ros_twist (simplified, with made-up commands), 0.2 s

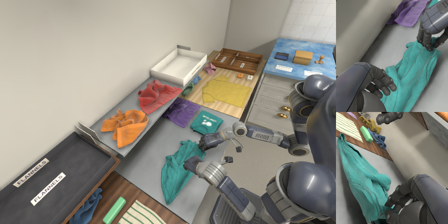R 417 -30 102, 35 16 -92, 66 65 36, 0, tips 16 46 121, 22 59 125, 4 59 124, -13 55 122, -27 56 109. L 382 152 192, 0 0 -100, -87 49 0, 40, tips 15 -19 124, 21 -74 125, 4 -74 125, -13 -75 122, -28 -77 109. Base. Camera 250 497 978, 43 -56 -71, -84 -54 -8

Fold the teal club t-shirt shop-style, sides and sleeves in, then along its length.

right_twist: {linear: {x: -0.039, y: -0.025, z: 0.059}, angular: {x: -0.23, y: -0.15, z: 0.23}}
right_gripper: {position: 0.000}
right_thumb: {thumb_x: 0.000, thumb_y: 0.000, thumb_z: 0.000}
right_index: {index_x: 0.000, index_y: 0.000, index_z: 0.000}
right_middle: {middle_x: 0.000, middle_y: 0.000, middle_z: 0.000}
right_ring: {ring_x: 0.000, ring_y: 0.000, ring_z: 0.000}
right_little: {little_x: 0.000, little_y: 0.000, little_z: 0.000}
left_twist: {linear: {x: 0.000, y: 0.000, z: 0.000}, angular: {x: 0.00, y: 0.00, z: 0.00}}
left_gripper: {position: 0.040}
left_thumb: {thumb_x: 0.000, thumb_y: 0.000, thumb_z: 0.000}
left_index: {index_x: 0.000, index_y: 0.000, index_z: 0.000}
left_middle: {middle_x: 0.000, middle_y: 0.000, middle_z: 0.000}
left_ring: {ring_x: 0.000, ring_y: 0.000, ring_z: 0.000}
left_little: {little_x: 0.000, little_y: 0.000, little_z: 0.000}
cmd_vel: {linear: {x: 0.000, y: 0.000}, angular: {z: 0.00}}
